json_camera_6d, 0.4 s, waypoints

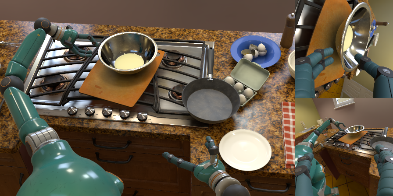R 125 155 1336, -45 -46 77, 89 -22 40, 126, tips 0 -75 146, 12 74 147, -12 74 147. L -243 -217 1959, 83 35 43, 56 -59 -59, 44, tips 0 31 146, 12 -30 147, -12 -30 147. Camera 1438, -6 -68 -73
{"right": {"position": [0.125, 0.155, 1.336], "rotation": [0.013, -0.863, -0.506, 0.891, -0.220, 0.398], "gripper": 0.126, "thumb": [0.000, -0.075, 0.146], "index": [0.012, 0.074, 0.147], "middle": [-0.012, 0.074, 0.147]}, "left": {"position": [-0.243, -0.217, 1.959], "rotation": [-0.044, -0.730, 0.682, 0.557, -0.585, -0.590], "gripper": 0.044, "thumb": [0.000, 0.031, 0.146], "index": [0.012, -0.030, 0.147], "middle": [-0.012, -0.030, 0.147]}}

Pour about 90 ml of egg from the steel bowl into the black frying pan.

{"right": {"position": [0.125, 0.155, 1.336], "rotation": [0.013, -0.863, -0.505, 0.891, -0.220, 0.398], "gripper": 0.126, "thumb": [0.000, -0.075, 0.146], "index": [0.012, 0.074, 0.147], "middle": [-0.012, 0.074, 0.147]}, "left": {"position": [-0.217, -0.194, 1.990], "rotation": [-0.044, -0.730, 0.682, 0.556, -0.585, -0.590], "gripper": 0.045, "thumb": [0.000, 0.031, 0.146], "index": [0.012, -0.030, 0.147], "middle": [-0.012, -0.030, 0.147]}}
